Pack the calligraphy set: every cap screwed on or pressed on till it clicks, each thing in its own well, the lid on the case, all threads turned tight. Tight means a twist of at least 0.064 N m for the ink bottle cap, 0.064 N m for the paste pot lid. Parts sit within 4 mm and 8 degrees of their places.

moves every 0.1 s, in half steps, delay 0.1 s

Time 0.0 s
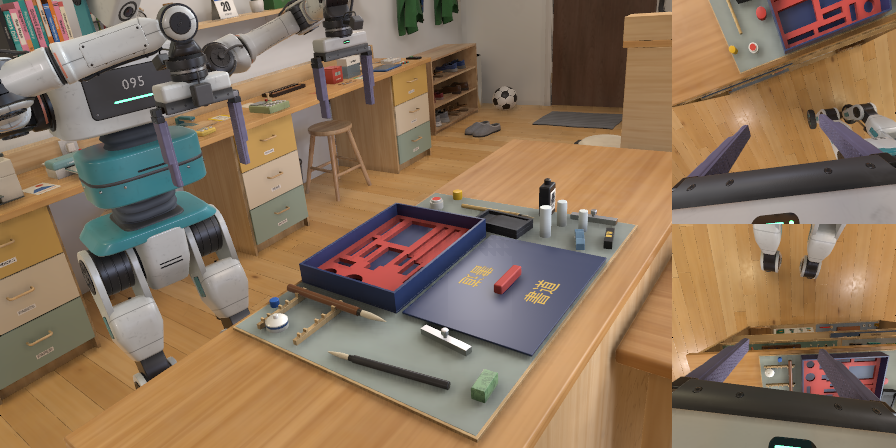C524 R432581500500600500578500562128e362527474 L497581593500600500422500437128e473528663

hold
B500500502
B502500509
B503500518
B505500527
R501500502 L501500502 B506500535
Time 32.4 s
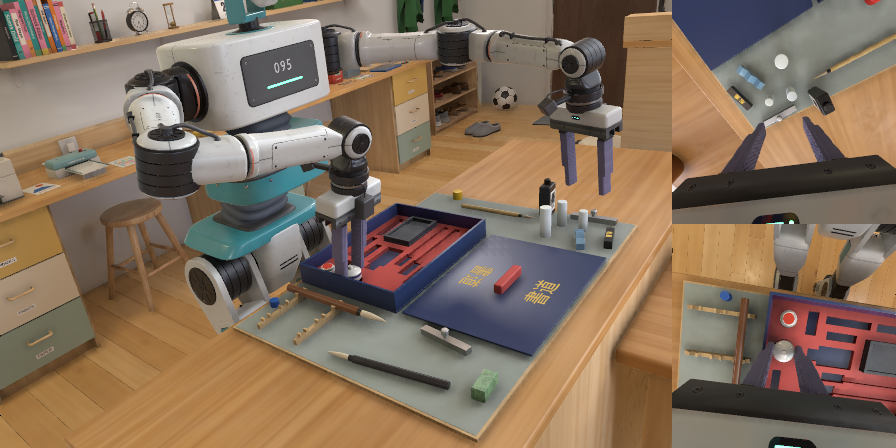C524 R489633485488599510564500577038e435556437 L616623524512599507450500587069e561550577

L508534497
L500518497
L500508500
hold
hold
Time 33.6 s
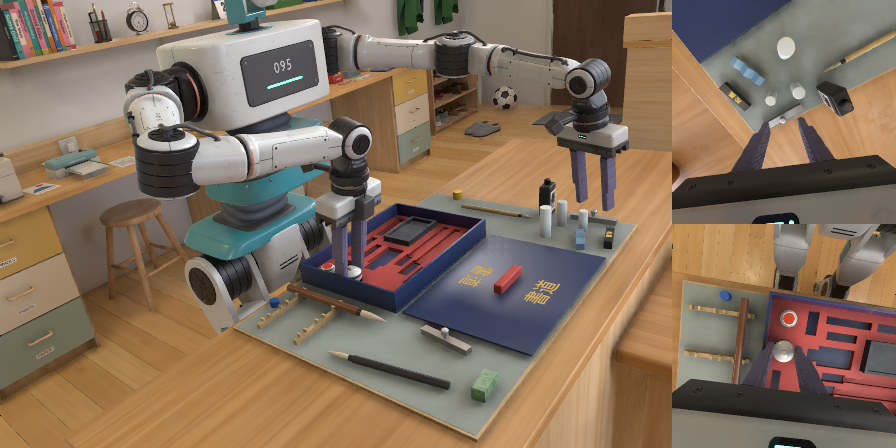C524 R489633485488599510564500577038e435556437 L619631523513599507451500587041e559554573

R500510500 L499518498
R500510500 L499520498
R500510500 L499518498
R500508500 L500512500
R500506500 L500506500
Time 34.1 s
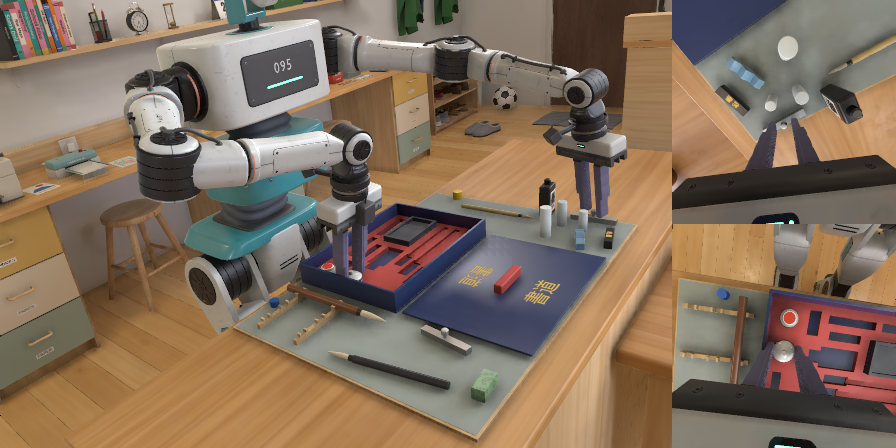C524 R489636485488599510564500577038e435557437 L618636523513599507451501587028e558557572

hold
hold
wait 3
R500502500500500500510 L500500500500498500472
R500502500500500500505
hold
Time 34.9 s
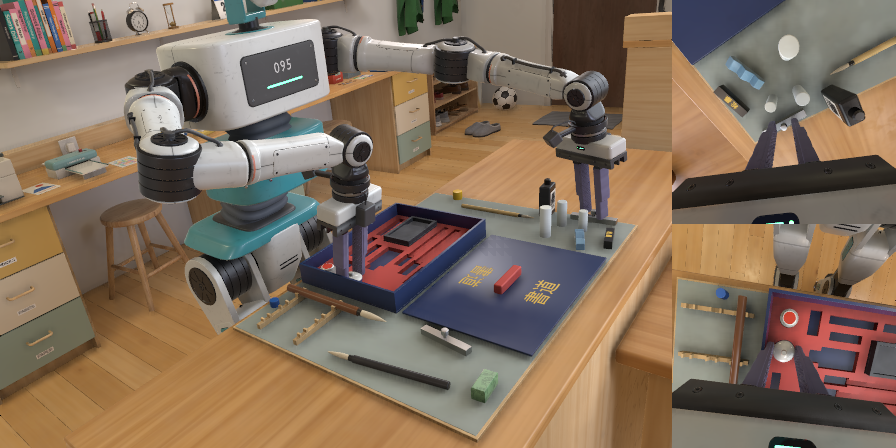C524 R489636485488599510564500577038e435557437 L618636523514599507450501587028e558557572

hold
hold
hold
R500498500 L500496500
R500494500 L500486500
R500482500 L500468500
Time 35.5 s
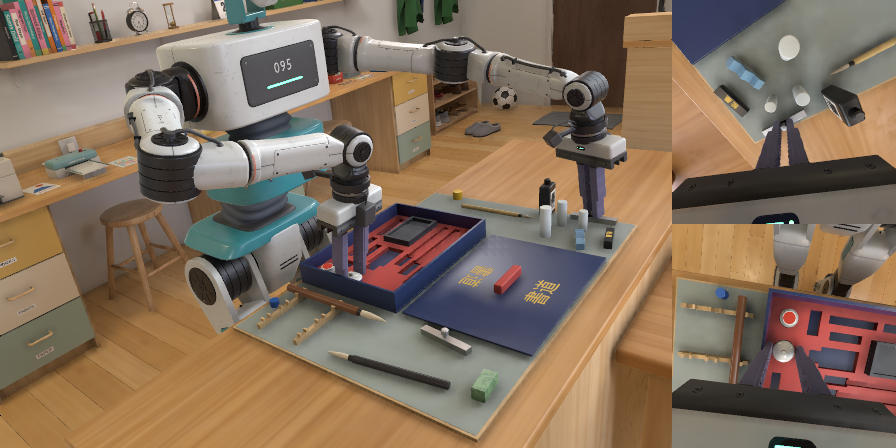C524 R490636485488599510564500577043e435557437 L618636523513599507450501587011e558557572

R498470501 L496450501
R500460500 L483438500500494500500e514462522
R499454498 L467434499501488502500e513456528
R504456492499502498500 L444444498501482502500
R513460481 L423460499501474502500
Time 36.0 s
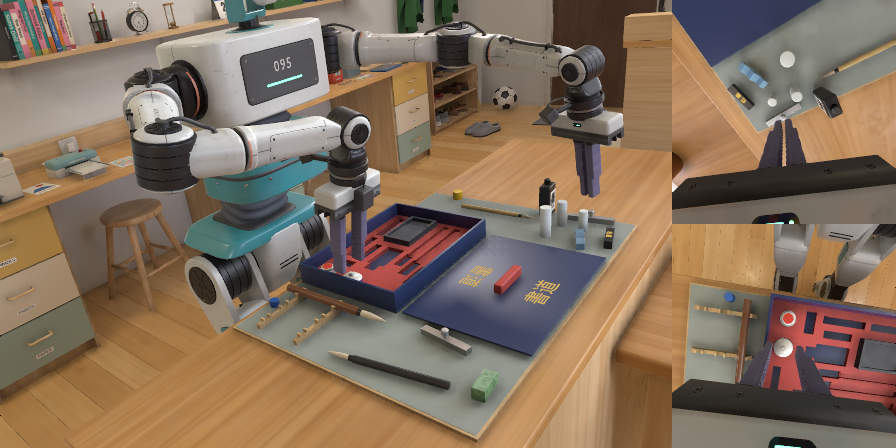C524 R489628485489599510564500577043e435553437 L615623523514599507446501584000e561549578

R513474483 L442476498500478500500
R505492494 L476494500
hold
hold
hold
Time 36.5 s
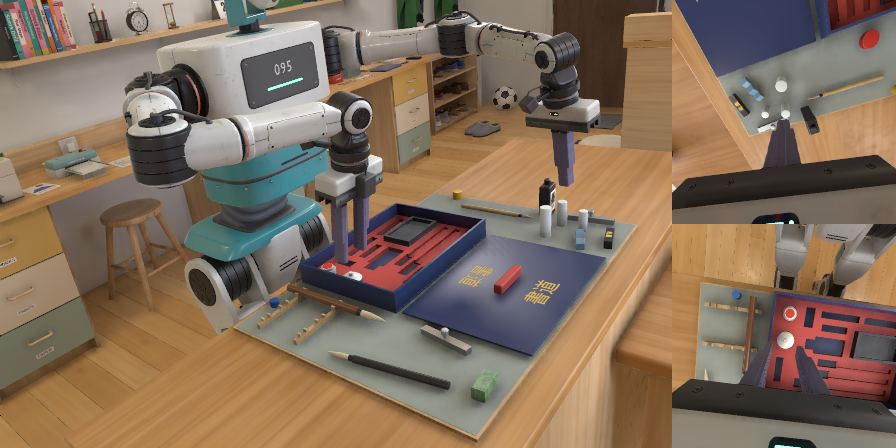C524 R491622482489599509565500576043e435551436 L603617523513599510435501576000e563545584

R506498491500500500485 L508506501500502500528
R513498481499502498500 L521514502500504500500
R525498467498504497500 L536528501500510500500
R536498451496504498500 L547538500500512500500
R546498437496504498500 L548546502501512502500
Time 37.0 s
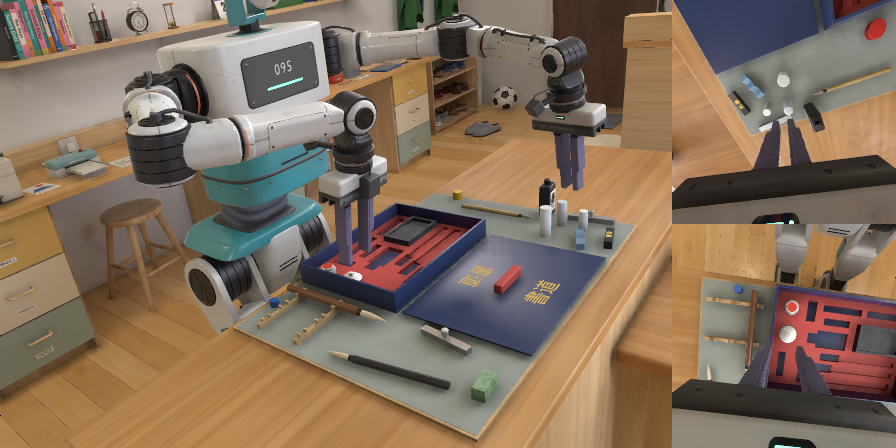C524 R494622478491599509566500575043e435551436 L608620523513599509438501579025e562547582

R551500428495506496500 L541546502500510500500
R552504425494506495500 L527536500500508500500
R552508425495506494500 L513522501
R554514424495506494500 L504510499
R555518426494506495500 L503504500499500498500
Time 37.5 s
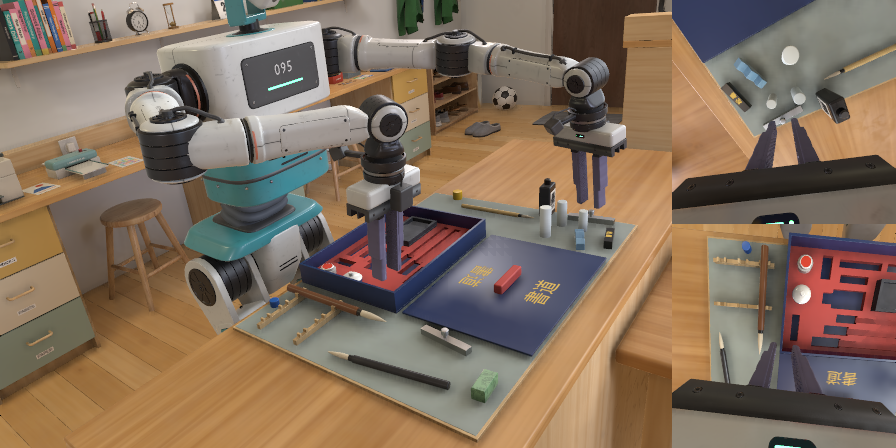C524 R508622459494600506570500572028e439551438 L617630523512599509445499583028e559554573

R554522428494506495500
R550526429494506495500
R545528435495506494500
R540524446495506494500
R527518463
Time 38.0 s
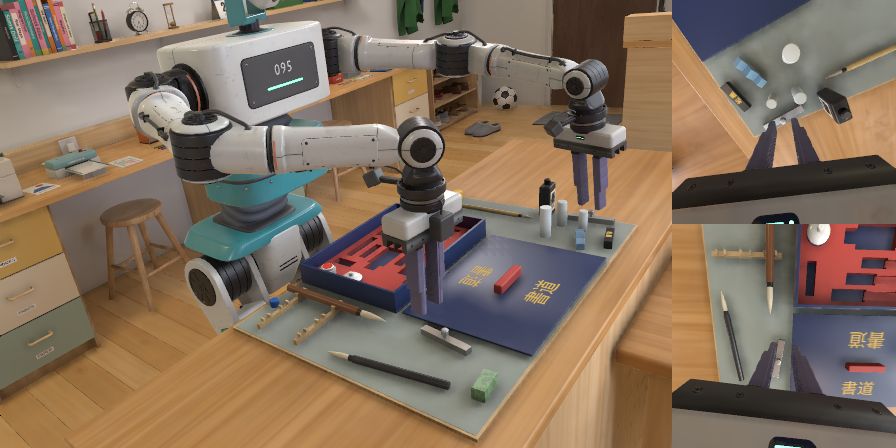C524 R521628439498600502574500568028e448554443 L617631523512599508445500583028e559554574

R516512478496502498500
R507506490
hold
R502500499
hold
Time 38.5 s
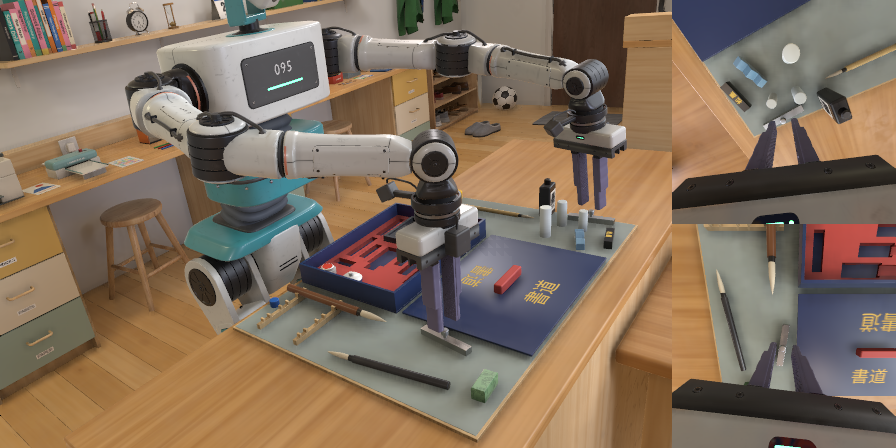C524 R526631433500600500575500566028e452555445 L617631523512599508445500583028e559554574

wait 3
L499504498
L499510498
L499516498
L500520500
L500520500
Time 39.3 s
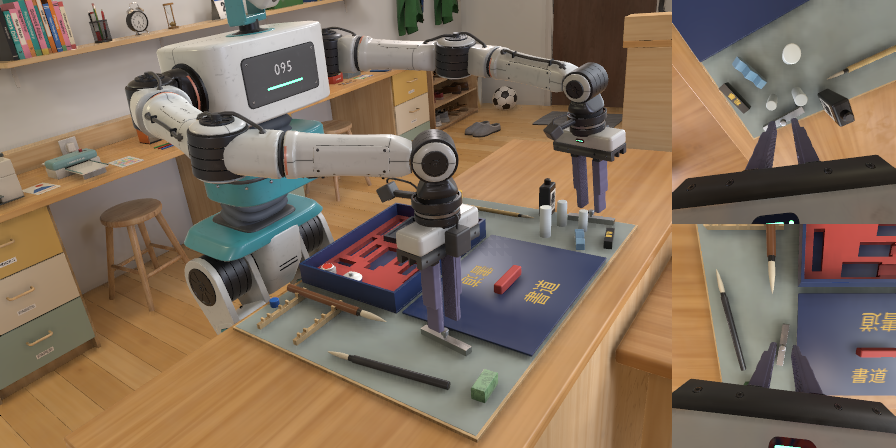C524 R526631433500600500575500566028e452555445 L617633523512599508445500583028e559555573

L500514500
L500508500
L500504500
hold
hold
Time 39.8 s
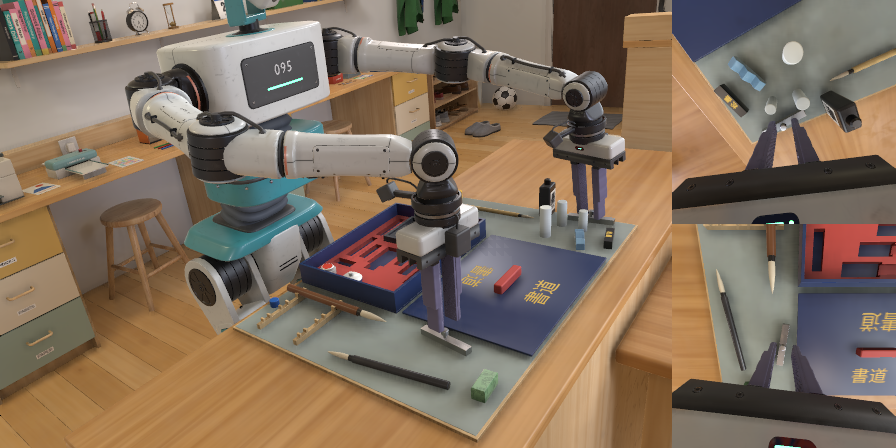C524 R526631433500600500575500566028e452555445 L617636523512599508445500583028e559557573

hold
hold
L500500500500500500472
hold
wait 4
L500494500
